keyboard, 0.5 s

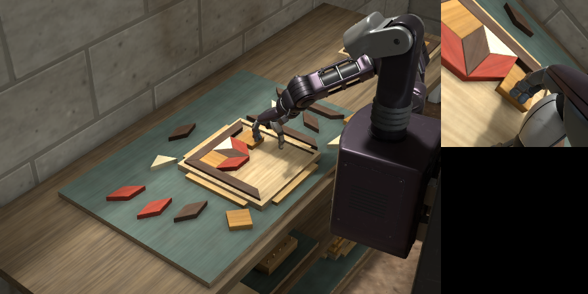R 119 1041 1428, 5 100 -4, -78 7 62, 61, tips 13 2 104, 20 76 105, 5 76 105, -9 35 52, -18 33 47. Base. Camera 1924, -1 60 80, 100 1 0

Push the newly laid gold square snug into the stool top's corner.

> a9 f10 w6 x1 ring 0 -1 1 little 0 0 1
